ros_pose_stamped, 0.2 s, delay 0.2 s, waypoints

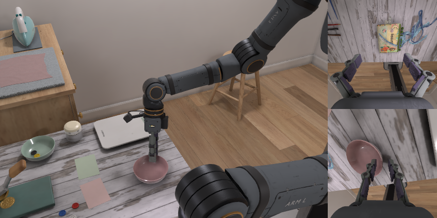R 520 -300 36, 14 25 -96, -48 -83 -29, 33. L 641 216 259, 0 0 -100, 0 -100 0, 106. Camera 772 394 782, -31 -74 -60, -92 40 -1
right_pose: {position: {x: 0.5202, y: -0.2997, z: 0.0358}, orientation: {x: -0.956, y: 0.255, z: -0.037, w: 0.142}}
right_gripper: {position: 0.0325}
left_pose: {position: {x: 0.6406, y: 0.2161, z: 0.2586}, orientation: {x: -1.000, y: -0.001, z: 0.001, w: 0.000}}
left_gripper: {position: 0.1060}

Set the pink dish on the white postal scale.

right_pose: {position: {x: 0.5203, y: -0.2997, z: 0.0355}, orientation: {x: -0.955, y: 0.255, z: -0.038, w: 0.146}}
right_gripper: {position: 0.0000}
left_pose: {position: {x: 0.6409, y: 0.2158, z: 0.2587}, orientation: {x: -1.000, y: -0.001, z: 0.001, w: 0.000}}
